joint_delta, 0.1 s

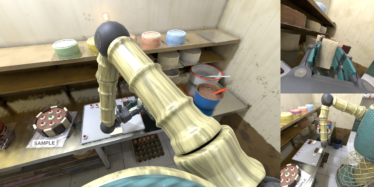R joints 112 -15 18 111 89 104 -2, 637 -188 1033, 37 -93 5, -93 -37 1, 46. Torso joints 788. Base. Camera 128 -27 1641, 69 -24 -69, -32 -95 0

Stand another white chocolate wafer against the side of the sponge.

R481497470506528533537494 B500500500
